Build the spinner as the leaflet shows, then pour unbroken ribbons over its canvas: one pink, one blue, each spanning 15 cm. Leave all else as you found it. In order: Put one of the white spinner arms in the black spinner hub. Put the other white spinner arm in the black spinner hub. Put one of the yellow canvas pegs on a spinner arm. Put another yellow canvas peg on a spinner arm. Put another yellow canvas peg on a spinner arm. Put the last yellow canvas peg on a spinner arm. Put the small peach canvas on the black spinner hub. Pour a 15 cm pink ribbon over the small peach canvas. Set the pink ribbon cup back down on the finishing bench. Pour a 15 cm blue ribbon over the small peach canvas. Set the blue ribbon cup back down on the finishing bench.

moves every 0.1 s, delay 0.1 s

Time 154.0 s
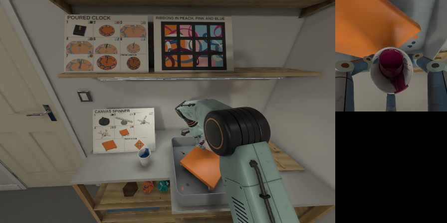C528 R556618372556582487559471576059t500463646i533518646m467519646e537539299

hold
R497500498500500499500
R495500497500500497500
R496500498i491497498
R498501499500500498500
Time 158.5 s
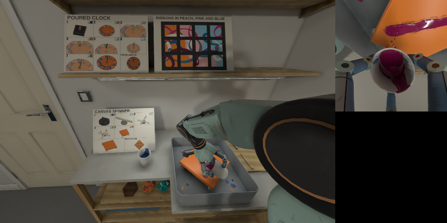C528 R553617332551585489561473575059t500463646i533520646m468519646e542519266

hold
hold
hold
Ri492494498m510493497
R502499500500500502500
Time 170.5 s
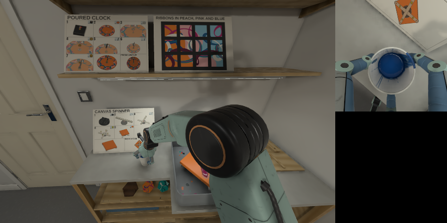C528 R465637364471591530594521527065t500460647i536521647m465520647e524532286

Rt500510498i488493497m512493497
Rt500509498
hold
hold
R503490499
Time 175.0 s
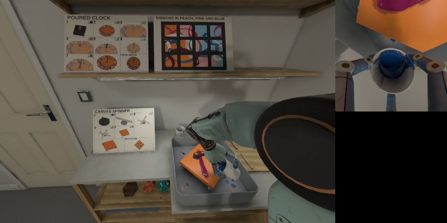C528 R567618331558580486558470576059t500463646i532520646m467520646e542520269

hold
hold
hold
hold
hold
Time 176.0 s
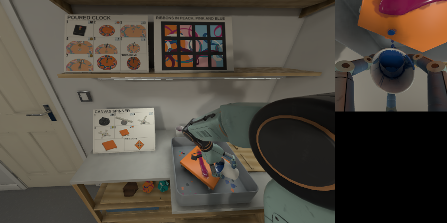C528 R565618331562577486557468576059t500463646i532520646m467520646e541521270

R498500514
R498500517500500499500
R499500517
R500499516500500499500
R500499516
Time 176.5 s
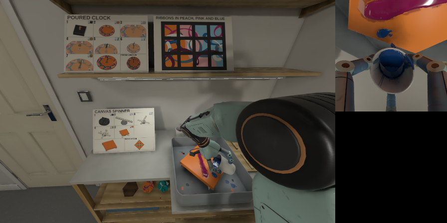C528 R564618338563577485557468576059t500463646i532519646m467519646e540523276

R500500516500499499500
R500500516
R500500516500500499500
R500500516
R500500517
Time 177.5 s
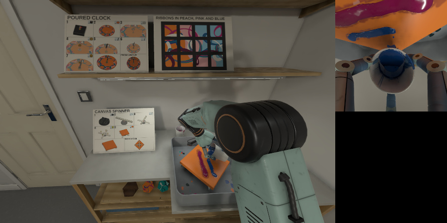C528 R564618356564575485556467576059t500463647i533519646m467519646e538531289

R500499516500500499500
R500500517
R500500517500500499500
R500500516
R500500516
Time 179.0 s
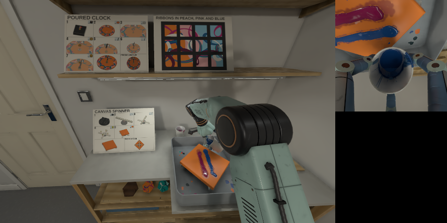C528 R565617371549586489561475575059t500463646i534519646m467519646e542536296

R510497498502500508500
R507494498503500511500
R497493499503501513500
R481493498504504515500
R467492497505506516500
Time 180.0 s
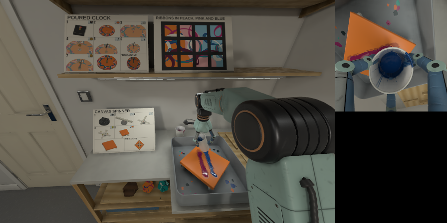C528 R543611368503600501578497563059t500463646i534519646m467519646e544527283

R450495496506508515500
R448495495504508512500
R447497496503508509500
R447498497503508506500
R447499496503508505500
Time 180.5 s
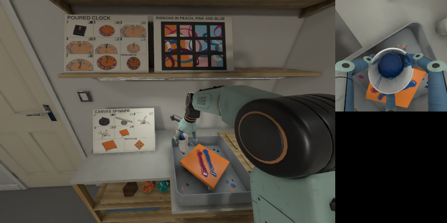C528 R515608367482598511586510551059t500463646i533519646m467518646e540524277

R446500496502508504500
R446501496502508503500
R450504497502507504500
R453509497503507505500
R461519498504507505500
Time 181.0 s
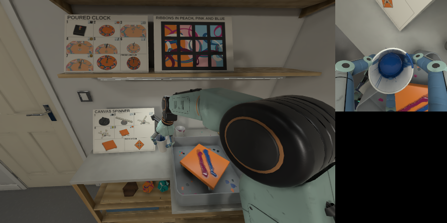C528 R489609365479596517591513539059t500463646i533520646m467518646e535525278

R467529498505507506500
R472533498506506507500i491494498m511496497
R475534498506506507500
R479532498504504505500
R484529499
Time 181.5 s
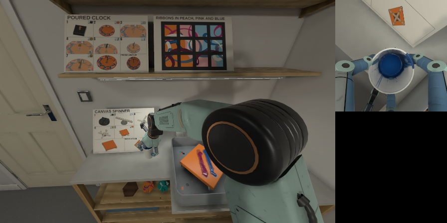C528 R470623364472592528594520528060t500463646i533519646m467519646e529528281

R490524499501500501500
R494518500
R497513500
R499510500
R500506499
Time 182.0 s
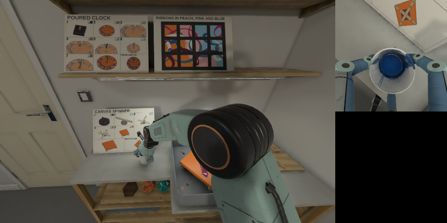C528 R465635364470590530594522528060t500463646i534519646m468520646e525532285

Rm509493497
hold
hold
hold
hold
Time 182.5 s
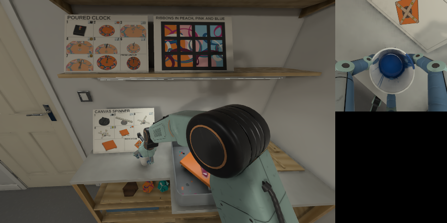C528 R465637364470590530594522528060t500463646i533519646m467519646e524532285

hold
hold
hold
hold
hold
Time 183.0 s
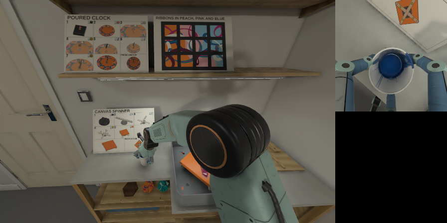C528 R465637364470590530594522528060t500463646i533519646m467519646e524532285

hold
hold
Rt500505499i494497499m507497499
Rt500501500i499499500m502499500
Rt500498500i501501500m499501500
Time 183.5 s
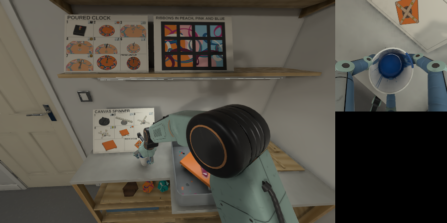C528 R465637364470590530594522528060t500463646i533519646m467519646e524532285

Rt500496500i503502500m497502500
Rt500492500i506503500m494503500
Rt500485500i513507500m487507500
Ri511506500m490506500
Ri506504500
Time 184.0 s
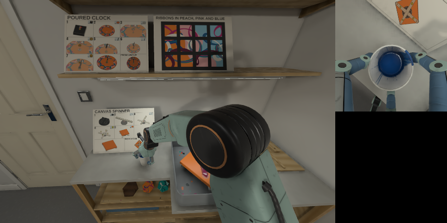C528 R465637364470590530594522528082t500451647i543525647m458524646e524532285

Rt500498500
hold
hold
hold
hold
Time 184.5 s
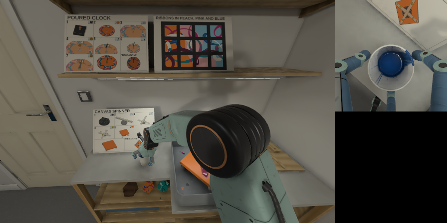C528 R465637364470590530594522528091t500447647i546527647m454526646e524532285

hold
R500496501
R500486501
R500475500
R501465499500501500500
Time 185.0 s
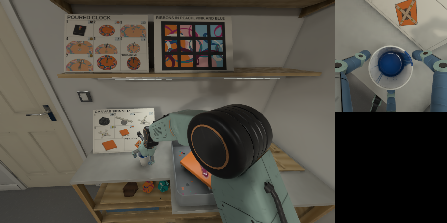C528 R465633364470590530594522528091t500447647i546527647m454526646e526530283

R504458498
R513458494500502499500
R522460490500503499500
R531464486500505500500
R537467484499506500500
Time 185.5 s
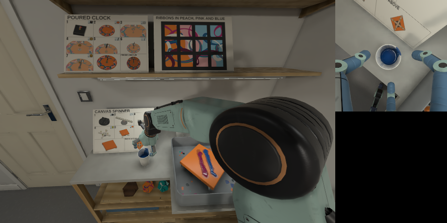C528 R470613362471590532594521525091t500447647i546527647m454526646e532524274

R539469483499506499500
R539470483500506499500
R539469483500506499500
R538469483499506499500
R536471484499505499500
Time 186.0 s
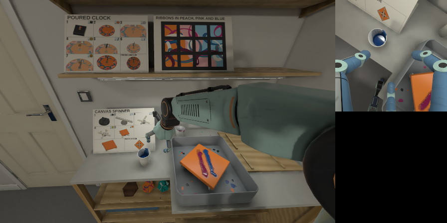C528 R493593352475590535597521513091t500447647i546527647m454526646e546515252

R533474486499505499500
R526479489499504499500
R517486493500503500500
R508493497
R503499499
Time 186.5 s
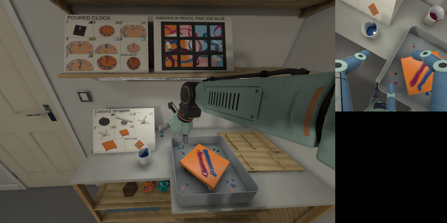C528 R507582345478590537597522506091t500447647i546527647m454526646e549514241

R501500500499500499500
R500500500
hold
hold
hold
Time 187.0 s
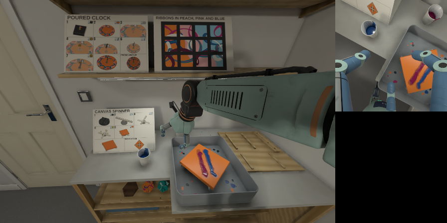C528 R507582345478591536598521506091t500447647i546527647m454526646e549514241

hold
hold
hold
hold
hold
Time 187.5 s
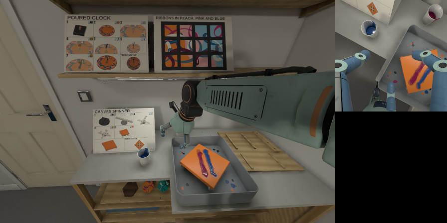C528 R507582345478591536598521506091t500447647i546527647m454526646e549514241

hold
hold
hold
hold
hold
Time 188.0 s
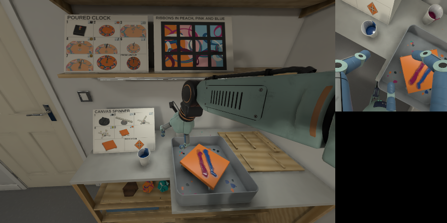C528 R507582345478591536598521506091t500447647i546527647m454526646e549514241

hold
hold
hold
hold
hold
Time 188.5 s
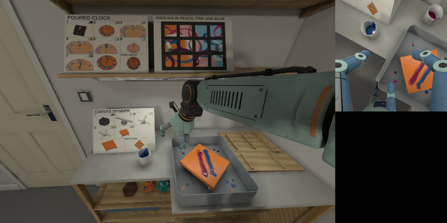C528 R507582345478591536598521506091t500447647i546527647m454526646e549514241

done
